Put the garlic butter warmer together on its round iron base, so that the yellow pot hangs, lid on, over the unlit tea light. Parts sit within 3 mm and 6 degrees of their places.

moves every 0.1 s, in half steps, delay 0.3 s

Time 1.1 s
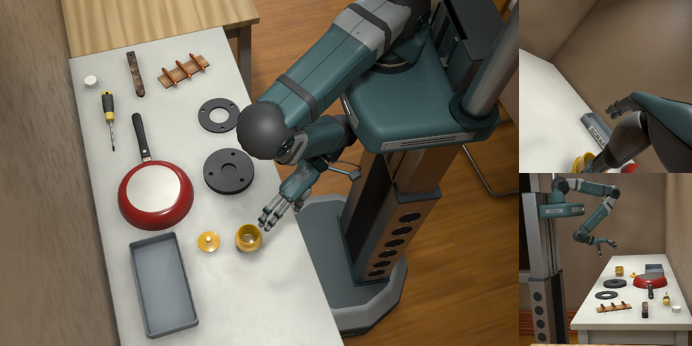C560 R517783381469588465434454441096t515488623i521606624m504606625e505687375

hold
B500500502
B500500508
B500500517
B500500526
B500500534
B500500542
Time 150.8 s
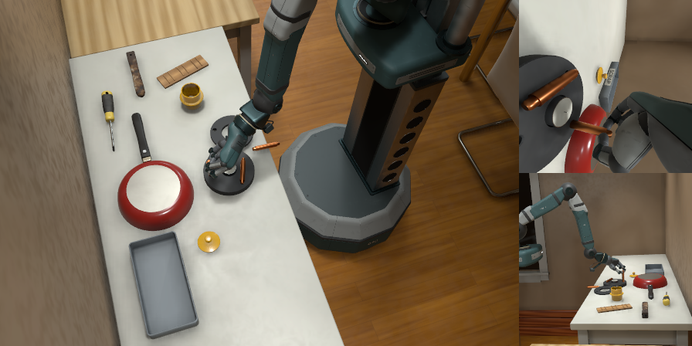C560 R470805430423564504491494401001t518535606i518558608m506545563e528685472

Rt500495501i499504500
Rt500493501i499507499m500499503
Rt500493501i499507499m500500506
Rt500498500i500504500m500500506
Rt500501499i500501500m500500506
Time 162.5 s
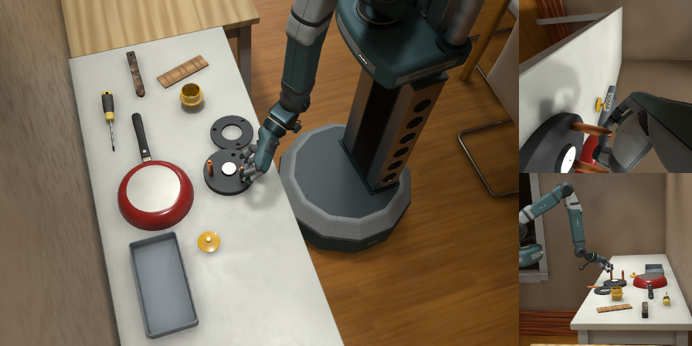C560 R491805425426567494501493400004t517533606i518559608m507545563e536682467

R502498500m500500506
R510490501500498500500i500499500m500501504
R520480502
R530468505500496500500m500500502
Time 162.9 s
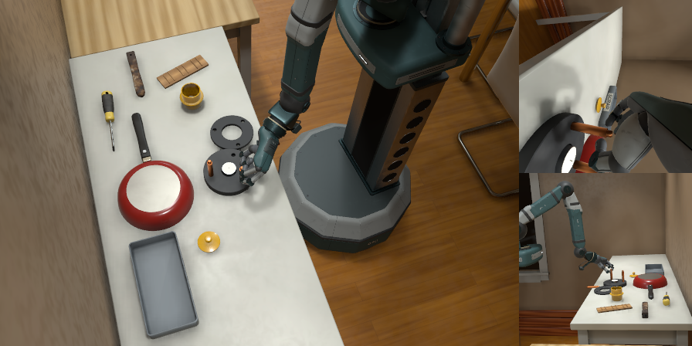C560 R491805425426567494501493400015t517526607i517568608m507543569e536682467

R539464508502494500500
R546484526512490499500
R550510547524488498500
R548536567532486497500
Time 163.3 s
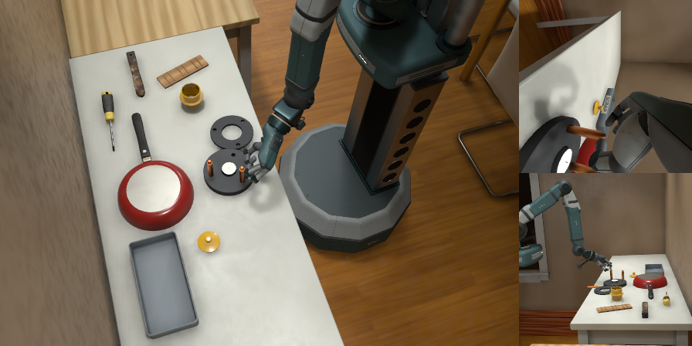C560 R495801425426567493503493400015t517526606i517567608m507544573e539678468

R545552577538486498500
R543560580539486496500
R539558576537486493500
R532550565533486493500
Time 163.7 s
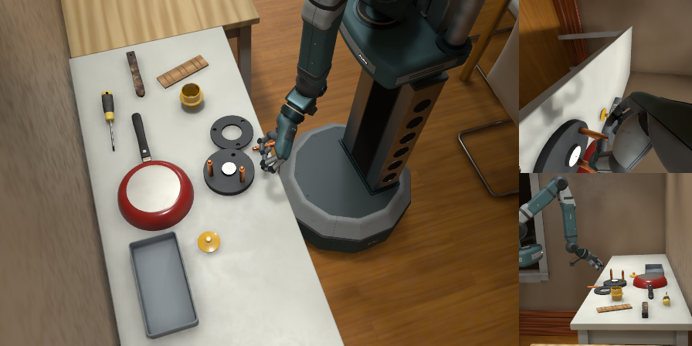C560 R505802434427568497511508401015t517526606i517567608m507543574e543673470

R524536548525490494500
R513520527512494497500
R503508510504498498500
hold
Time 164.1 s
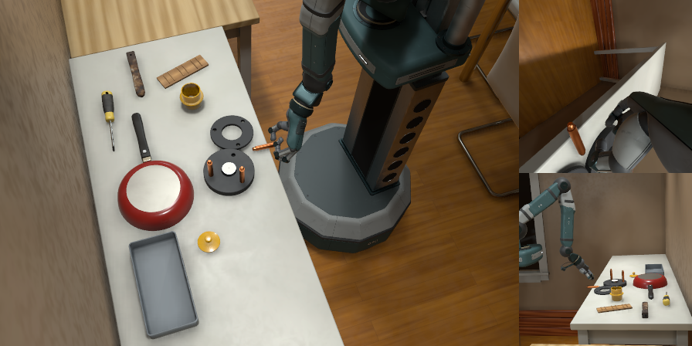C560 R514814450429570508523532408015t517526606i517567608m507543574e539677469

hold
R498510504500502500500
R495520508
R495524508500504500500
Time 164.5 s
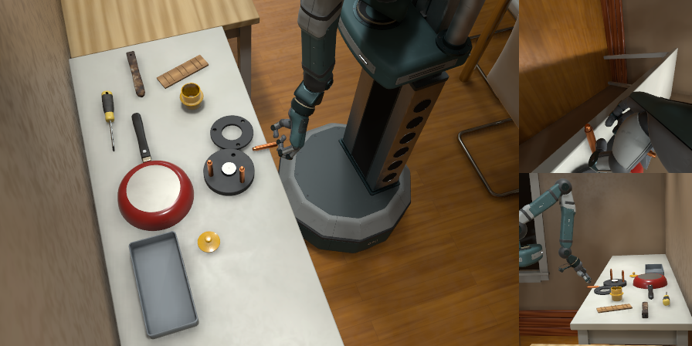C560 R515817454430571510525538411015t517526606i517567608m507543574e538679468

R495522508
R499518508500502500500
R499514506
hold
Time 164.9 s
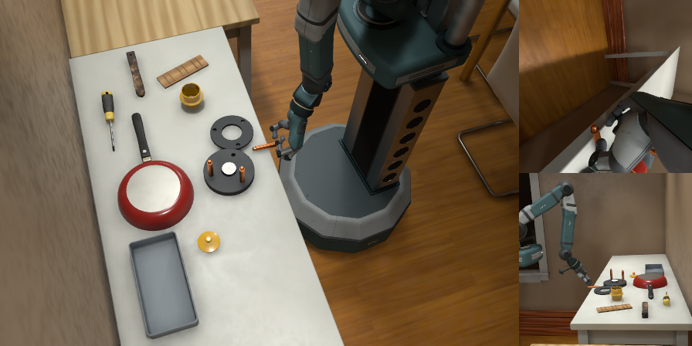C560 R514820455430571511524537410015t517526606i517567608m507543574e536682467

hold
R500500500
hold
Rt500505500i500495500
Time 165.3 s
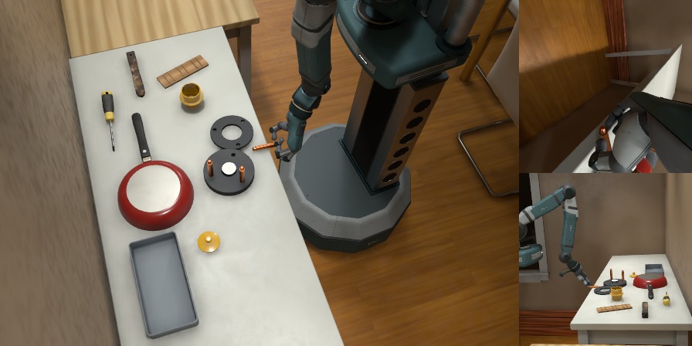C560 R514824456430571512523538410015t517526606i517567608m507543574e534685466

hold
Ri500495500
Ri501495500
Rt500502500i500495500
Ri501495500
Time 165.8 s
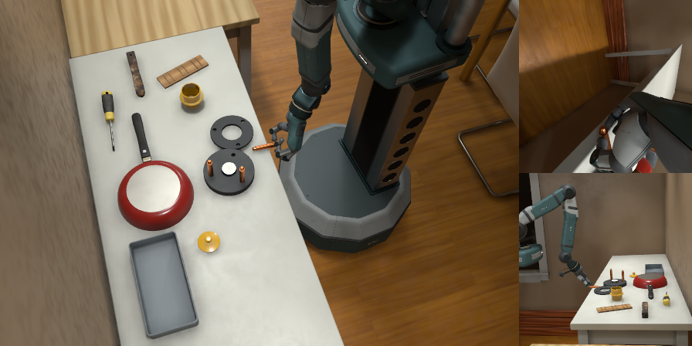C560 R514824456430571512523538410009t517530606i518563608m507543574e534685466

Rt500503500i500495500
Rt501500500i500499500
Rt501506497i501494496m500500498
Rt502513493i503488492m500500497
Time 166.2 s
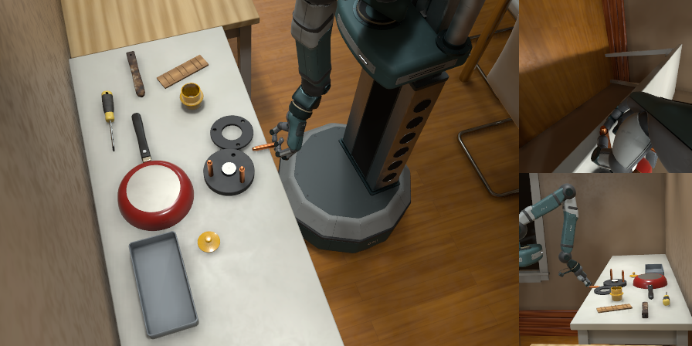C560 R514824456430571512523538410004t517532606i518558608m507543574e534685466

Rt502518490i504484489m500500497
R500492498m500500497
R500484496t502519489i503482488m500500497
R503472492500498500500m500500497
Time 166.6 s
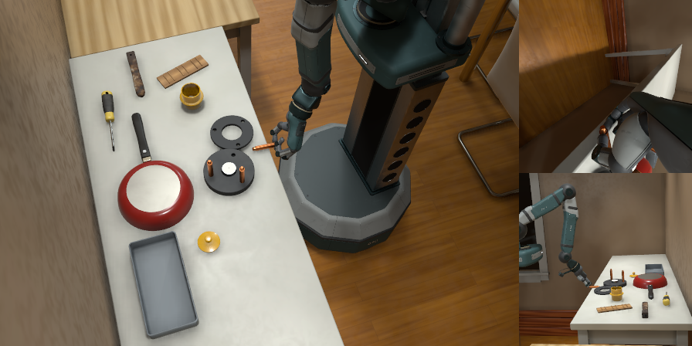C560 R514823456430571512523537410002t518533606i520557608m507543572e534685466

R503464492m500500497
R499452492494508497500m500500497
R491446493489518493500
R486458495485526491500m500500497
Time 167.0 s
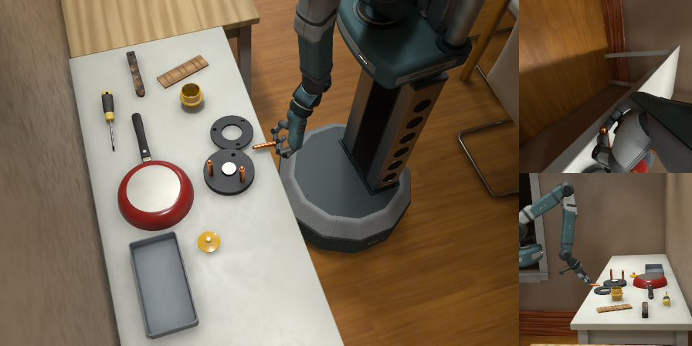C560 R515819455430571511524537410002t518533607i518557608m507543569e536682467

R484474495483530488500
R482484494481532488500
R480486494481532488500m500501498
R482486496481530488500
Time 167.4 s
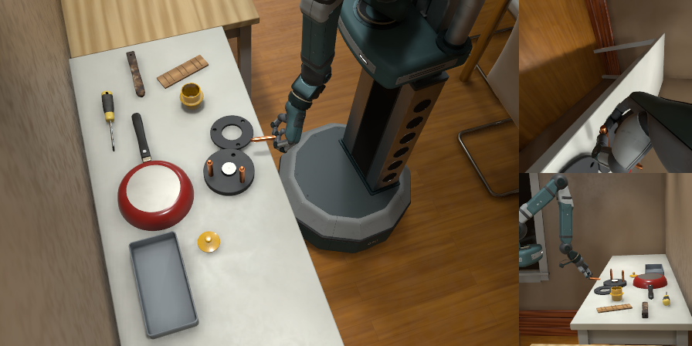C560 R513810453436576514513528405002t518533607i518557608m507544565e541672473

R482486496479530488500
R482488496479532488500
R482488496479532488500
R482488496479530488500
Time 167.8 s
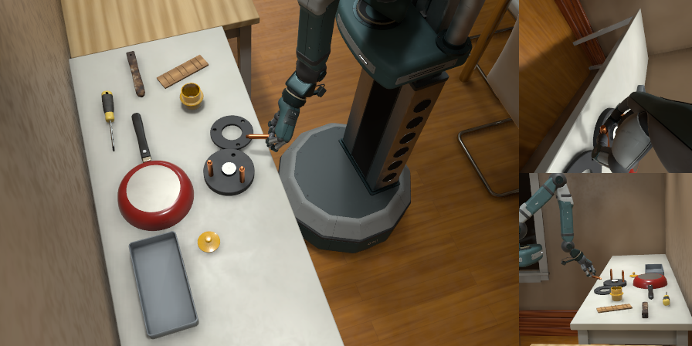C560 R510808452447583516493514401003t519533607i518557608m507544563e541670476

R484488496479530488500
R482488496479530488500
R482488496479528488500
R482488498477528490500
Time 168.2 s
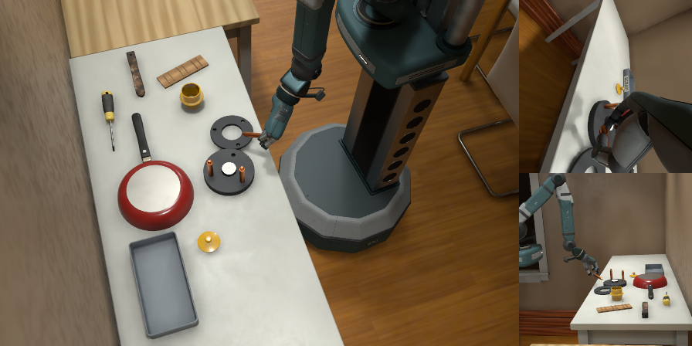C560 R507806451459590513471501404003t519533607i518557608m507545563e540669479

R482488498477530490500
R482488498477530488500
R484488498477528488500
R484488498477528488500
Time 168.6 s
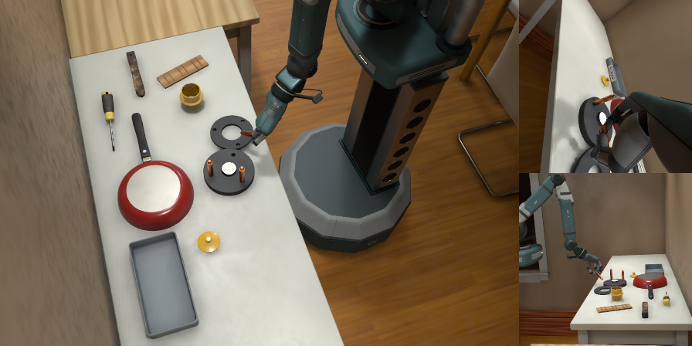C560 R503803450469595506450489414003t519533607i518557608m507545563e539668481

R484488498477528488500
R482488498475528488500
R482490498475528488500
R484490500475526488500
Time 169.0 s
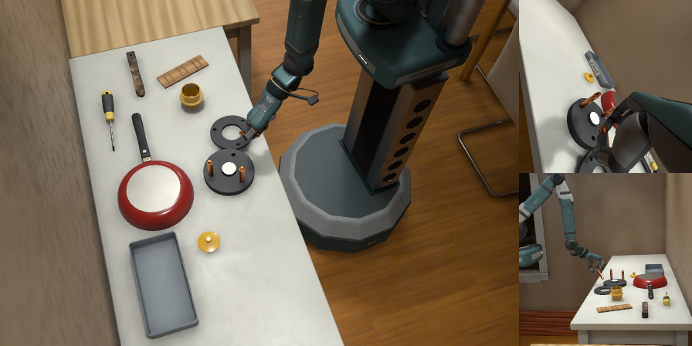C560 R500801449478598495432481429003t519533607i518557608m507545563e538667483

R484490500475526490500
R484490500475526490500
R484490498475526488500
R484490498473526487500
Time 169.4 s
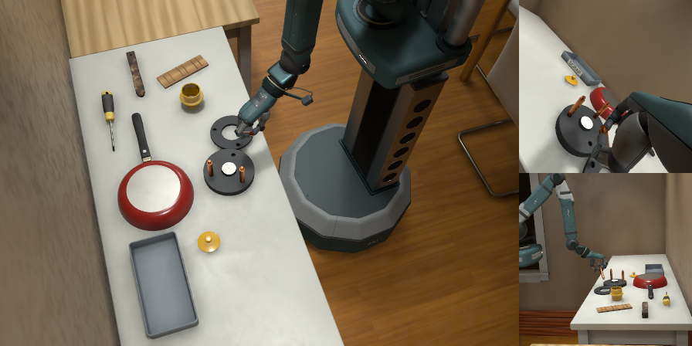C560 R497799448485597481418477448003t519533607i518557608m507545563e537667484

R484490498473526489500
R484490500473524489500
R484490500473524487500t500519488
R484490498473524487500
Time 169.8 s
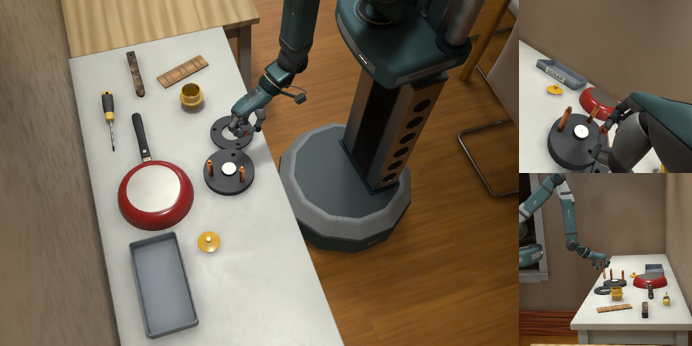C560 R494797447488593464408477470003t519533607i518557608m507545563e536668485

R484492498471524487500
R484494498471524489500
R484498498471522489500
R484512498471522487500
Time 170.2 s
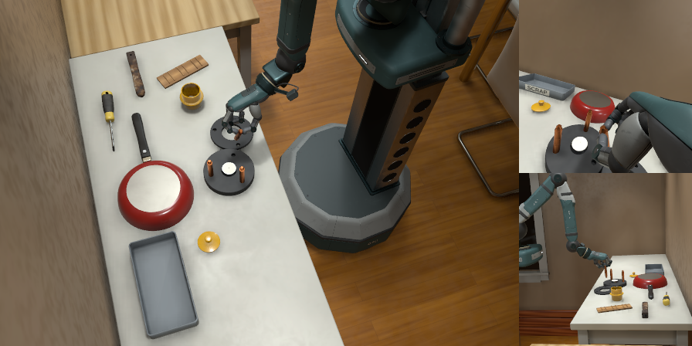C560 R491794446489585448402481491003t518533607i518557608m507545563e534669485

R486528501473520487500
R490536501481514492500
R494536499490508497500
R498528500
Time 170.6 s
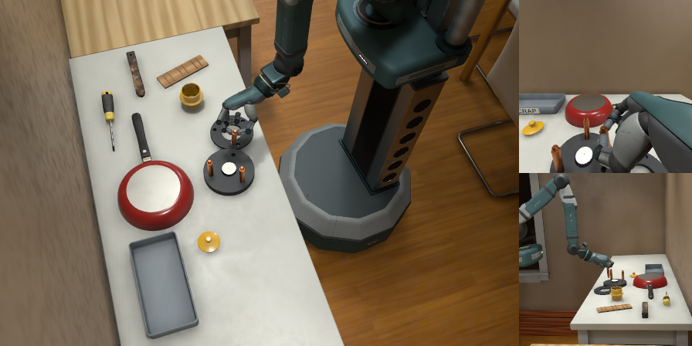C560 R487795445486573433401491511003t517534607i518558609m507545563e531673484

R500518502
R500510502500500500500
hold
hold
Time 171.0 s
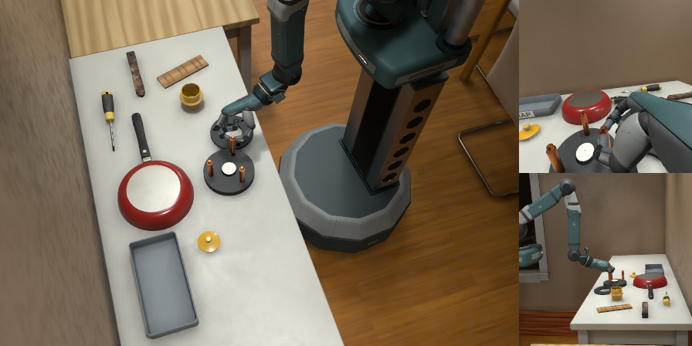C560 R486802444485569429401494516003t517534607i518558609m507545563e525681481

hold
R500500500498502496500
R500500500495504491500
R500500500495506491500
R500500500495506491500
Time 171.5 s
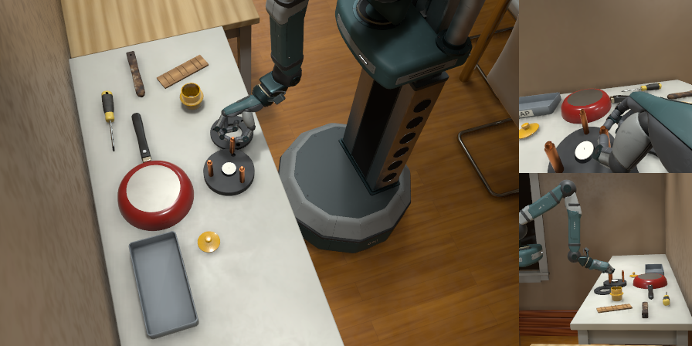C560 R486803445485569429401495516003t517534607i518558609m507545563e524682480

hold
hold
hold
R500504500
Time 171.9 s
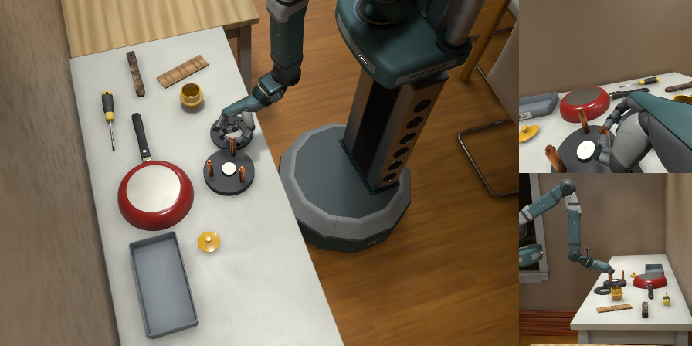C560 R486803444486567427402501520003t517534607i518558609m507545563e525682481

R500508500
R500510500
R500510500
R502510502
R502510502
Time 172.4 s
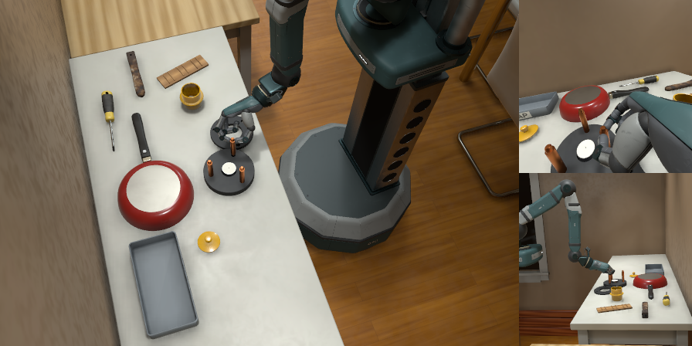C560 R486804444486567427402502520003t517534607i518558609m507545563e524682480

R500506500
R500502500
hold
hold
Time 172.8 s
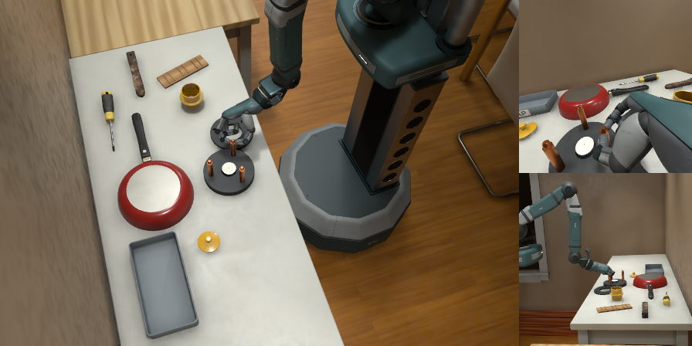C560 R486806444486567427402502520003t517534607i518558609m507545563e523685480

Rt502515492i504484490
Rt500506497i501493497
Rt500499500i500501500
Rt500497500i500503500
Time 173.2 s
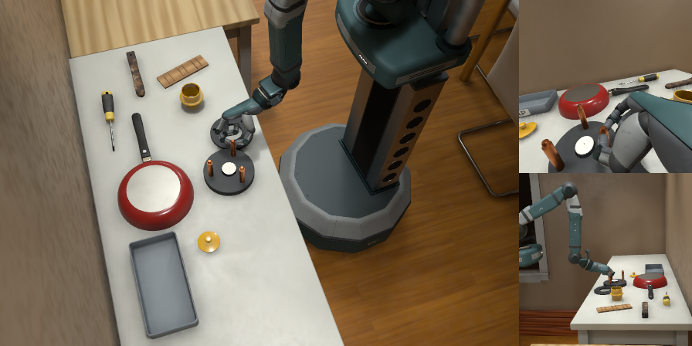C560 R486806444486567427402502520003t517534607i518558609m507545563e523685480

Rt500495500i499505500
Rt499485501i498517499m500499505
Rt499486500i498516499m500498507
Rt500491500i499511499m500498507
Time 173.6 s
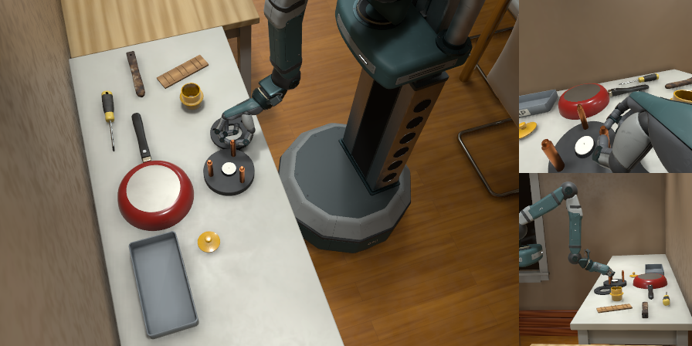C560 R486806444486567427402502520005t517532607i518559609m507545563e523685480

Rt500498499m499500506
Rm499501505
hold
hold
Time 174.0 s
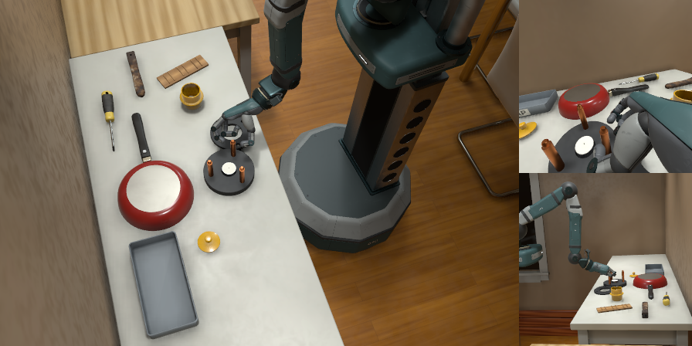C560 R486806444486567427402502520025t516518607i516575608m507542570e523685480

hold
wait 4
R501492508500502500500
R504482518500504500500
R507470531500506500500
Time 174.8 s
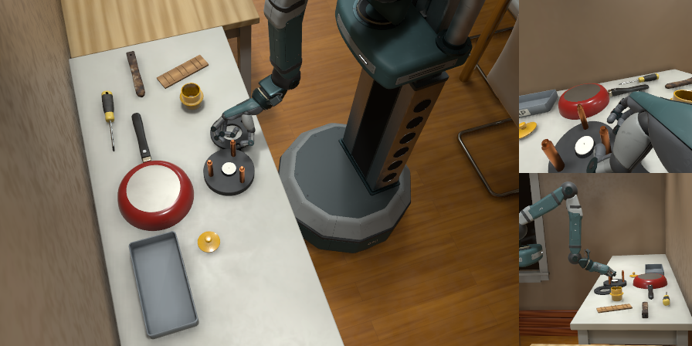C560 R486806444486567427402502520025t516519607i516575608m506544574e523685480

R507464537502506500500
R497472534514498505500
R483486529527488509500
R475496526539482512500
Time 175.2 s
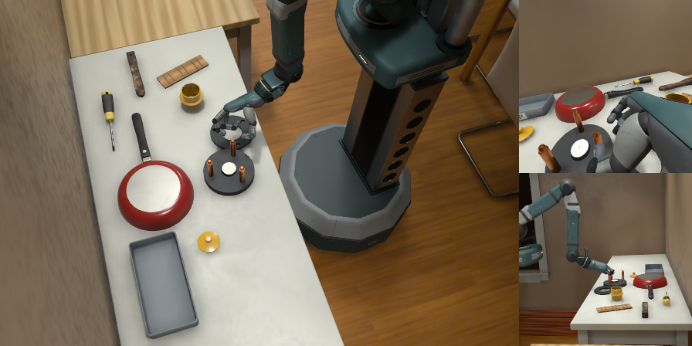C560 R487802449484567427403502523025t516519607i516575608m506544574e524681482

R473498528543478512500
R473502526543476512500
R474510520541474510500
R475522514541472508500
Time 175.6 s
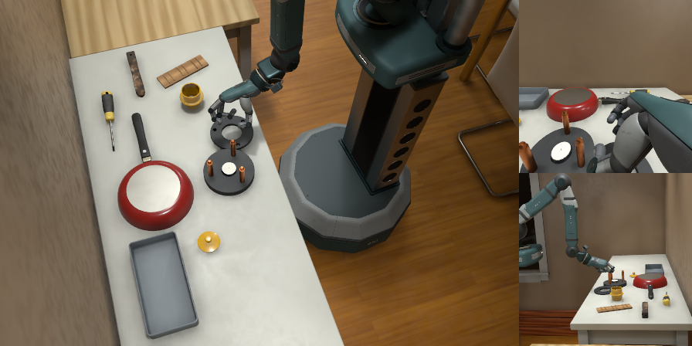C560 R484799456485580442401491513025t516519607i516575608m506544574e526675488

R475532508541470508500
R477538506539468508500
R479540506535470507500
R485544505526478506500
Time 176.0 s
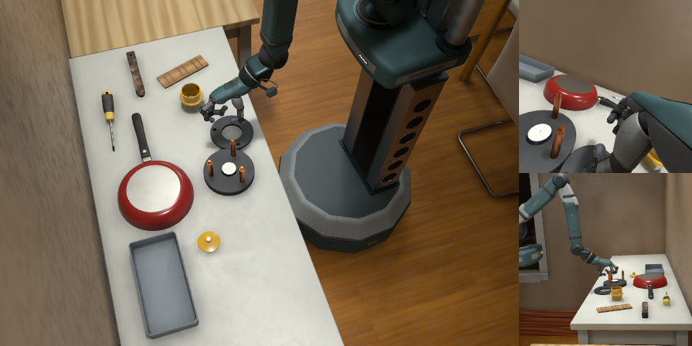C560 R479803460488593466402483490025t516519607i516575608m506544574e526673491

R492546501514486503500
R498532502506494501500
R500512500
hold
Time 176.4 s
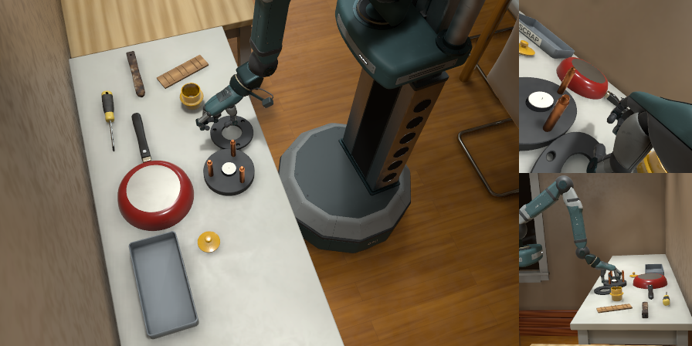C560 R475812462488598485407483468025t516519607i516575608m506544574e522678490

hold
R500516502
R500532502
R500536502
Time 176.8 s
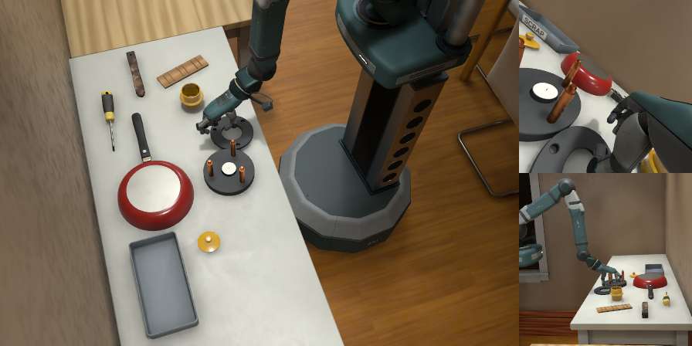C560 R475815462488598486407484466025t516519607i516575608m506544574e520681489

R500530502
R500522502
R500516500
hold
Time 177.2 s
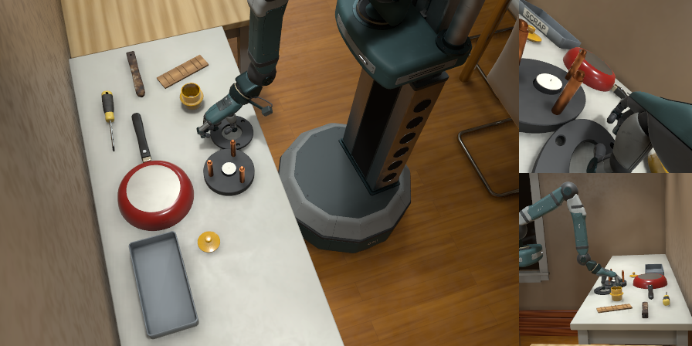C560 R475821462488598486407484466025t516519607i516575608m506544574e517686488

hold
R498502500
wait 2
R498500500
R496500500t501499501
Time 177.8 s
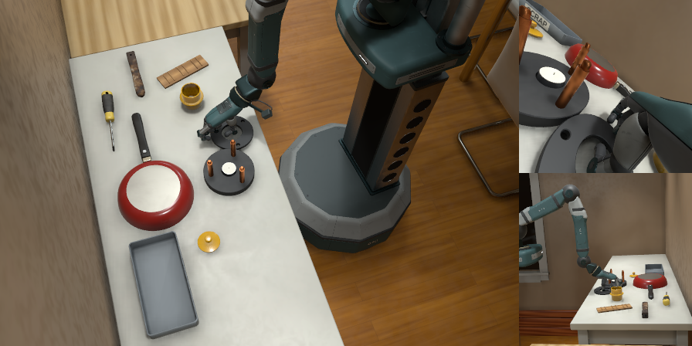C560 R475824462488598486407484466025t516519606i516575608m506544574e516689487

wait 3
Rt501505500i501495500
hold
Ri500495500
Rt500502500i500495500
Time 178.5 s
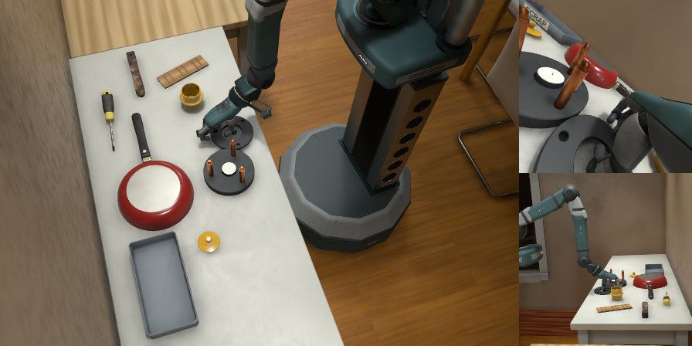C560 R474824462488598486407484466026t516519607i516575608m506544574e516689487

Ri500495500
Rt500502500i500500499
R500500500500500500500t499499499i500499499
Rt500504498i501494497m500500499
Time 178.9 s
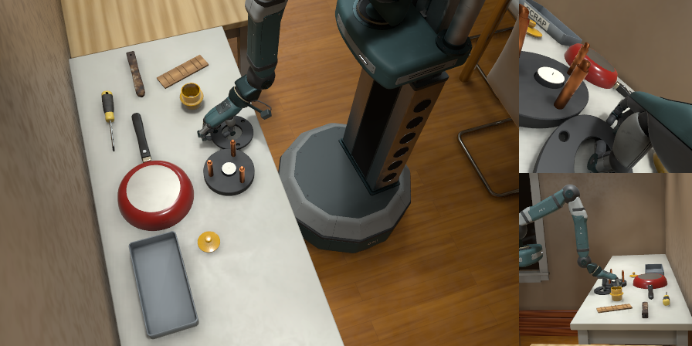C560 R474824462488598486407484466018t517523607i517569608m506544574e516689487

Rt501509497i502488496m501500497
Rt501513496i502485494
Rm500500497
R500492502500502496500t501514495i502486494m500500497
R500486504503502490500t501512496i502488495m500500497
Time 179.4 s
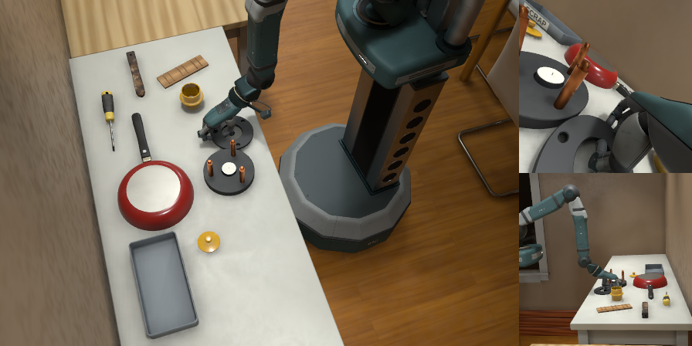C560 R474824462488598486407484466016t517525606i517567607m506544572e516689487

R498478504507500487500t501508497i502491497m500500497
R498474504509498487500t501506497i501493498m500500497
R500472504509494493500t500508496i501492497m500500497
R501470506510490499500t500510495i501490496m500500497
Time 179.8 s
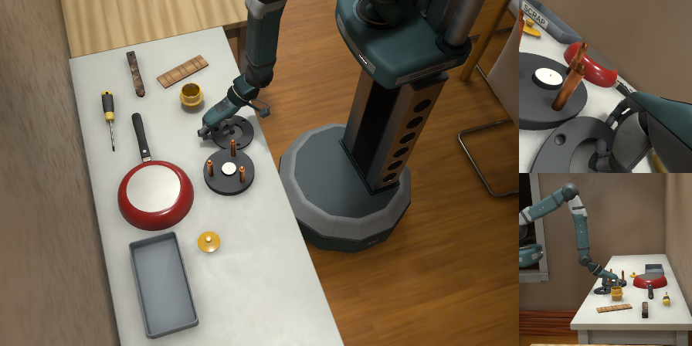C560 R474823462492599488406489467016t517525607i517566608m506544569e516688488

R501472506512488501500t500511494i502489495m500500497
R501472506512488501500t500513494i502488495m500501498
R501474506512488501500t501514493i503487494m500501498
R502478504510488501500t501515493i503486494m500501499
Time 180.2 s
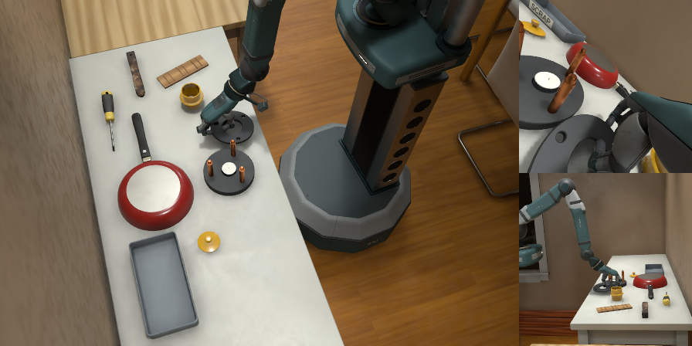C560 R474817464496600495408494461016t518524608i517567608m506544565e520681490

R500486502
hold
R500496500
hold
